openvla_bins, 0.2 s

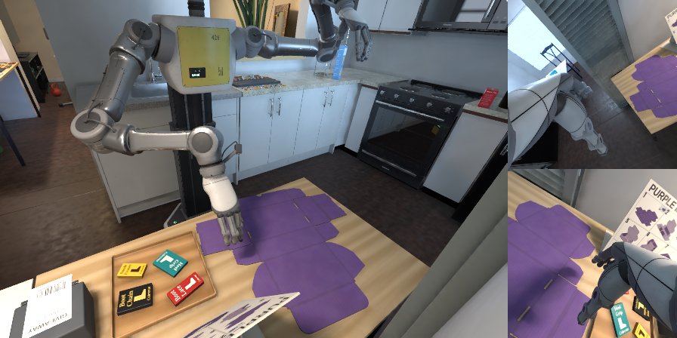R -70 145 652, -5 72 69, 42 64 -64, 104, tips 9 -10 133, 25 112 135, 6 113 135, -11 113 131. L 335 -417 844, -5 84 53, -55 -47 69, 104, tips 9 10 133, 25 -112 135, 6 -113 135, -11 -113 131. Base. Camera 1397, 5 -84 -53

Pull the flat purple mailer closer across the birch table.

115 132 134 133 128 142 255 128 128 128 128 128 128 128 128 128 128 128 128 128 128 128 128 128 128 255 128 128 128 128 128 128 128 128 128 128 128 128 128 128 128
